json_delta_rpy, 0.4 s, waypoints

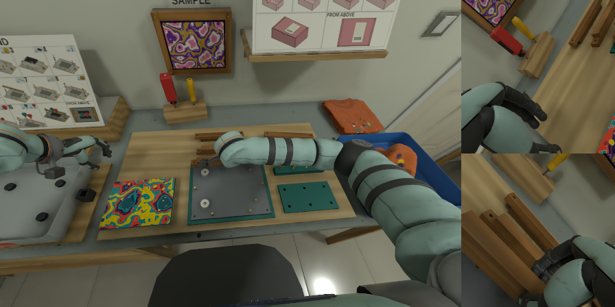R 468 -21 74, 0 -1 -100, 100 1 0, 17, tips 13 24 104, 18 53 105, 4 54 105. L 424 340 167, 1 0 -100, -94 35 -1, 31, tips 13 -18 105, 18 -61 106, 4 -61 105. Base. Camera 124 -5 580, 58 -6 -81, -8 -100 1

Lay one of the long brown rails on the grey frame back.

{"right": {"position": {"x": 1.9, "y": -2.4, "z": -3.6}, "rotation": {"roll": 0.2, "pitch": 0.2, "yaw": 0.1}, "grip": 0.03, "thumb": {"thumb_x": 1.9, "thumb_y": 14.2, "thumb_z": -3.8}, "index": {"index_x": -0.8, "index_y": -9.9, "index_z": -3.1}, "middle": {"middle_x": 0.0, "middle_y": -4.9, "middle_z": -1.1}}, "left": {"position": {"x": -0.1, "y": -0.3, "z": 0.1}, "rotation": {"roll": -0.2, "pitch": 0.1, "yaw": -0.5}, "grip": 0.39, "thumb": {"thumb_x": 0.2, "thumb_y": 0.0, "thumb_z": 0.0}, "index": {"index_x": 0.0, "index_y": -0.6, "index_z": 0.0}, "middle": {"middle_x": 0.0, "middle_y": -0.1, "middle_z": 0.0}}, "base": {"forward": 0.1, "left": 0.0, "turn_left": 0.0}}
